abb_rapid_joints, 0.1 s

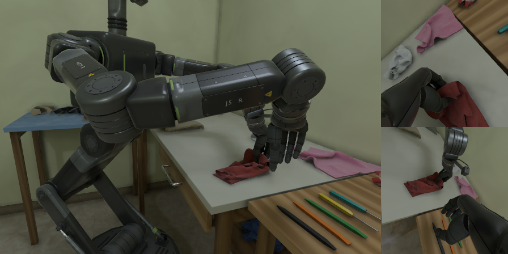R joints 74 31 -56 64 96 -84 -58, 573 -160 938, 0 0 -100, 8 100 0, 37, tips 15 21 124, 21 73 125, 4 73 125, -12 73 122, -28 75 109. L joints 86 20 -100 83 63 -87 117, 534 90 830, -15 -18 -97, -63 -74 23, 12, tips 15 -32 125, 21 -58 125, 4 -59 125, -12 -54 122, -28 -55 109. Torso joints 280. Base. Camera 553 -667 1139, -34 90 -26, 93 36 4
T_ROB_R: MoveAbsJ [73.6,30.7,-55.8,64.4,95.6,-83.5,-58.1], vmax, fine, tool0;
T_ROB_R: g_MoveTo 37.0;
T_ROB_R: Set_thumb [15.3,20.8,124.1];
T_ROB_R: Set_index [21.0,72.9,124.9];
T_ROB_R: Set_middle [4.0,72.6,124.8];
T_ROB_R: Set_ring [-12.3,72.8,121.6];
T_ROB_R: Set_little [-27.5,75.1,109.0];
T_ROB_L: MoveAbsJ [85.6,19.6,-99.9,82.6,63.0,-86.9,117.4], vmax, fine, tool0;
T_ROB_L: g_MoveTo 11.8;
T_ROB_L: Set_thumb [15.1,-32.1,124.7];
T_ROB_L: Set_index [21.2,-58.4,125.2];
T_ROB_L: Set_middle [3.7,-59.4,125.4];
T_ROB_L: Set_ring [-12.3,-53.7,121.9];
T_ROB_L: Set_little [-28.0,-55.2,109.0];
Set_torso [280.1];
Set_base [0.0,0.0,0.0];

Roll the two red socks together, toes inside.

T_ROB_R: MoveAbsJ [73.5,30.7,-55.8,64.3,95.6,-83.5,-58.2], vmax, fine, tool0;
T_ROB_R: g_MoveTo 37.1;
T_ROB_R: Set_thumb [15.3,20.9,124.1];
T_ROB_R: Set_index [21.0,73.0,124.9];
T_ROB_R: Set_middle [4.4,71.8,124.6];
T_ROB_R: Set_ring [-12.0,72.3,121.2];
T_ROB_R: Set_little [-27.3,75.5,109.4];
T_ROB_L: MoveAbsJ [87.5,17.3,-102.7,84.3,60.6,-90.1,121.9], vmax, fine, tool0;
T_ROB_L: g_MoveTo 9.2;
T_ROB_L: Set_thumb [14.6,-33.7,124.4];
T_ROB_L: Set_index [21.1,-56.9,124.8];
T_ROB_L: Set_middle [3.8,-59.6,125.3];
T_ROB_L: Set_ring [-12.2,-53.1,121.7];
T_ROB_L: Set_little [-27.9,-55.1,109.0];
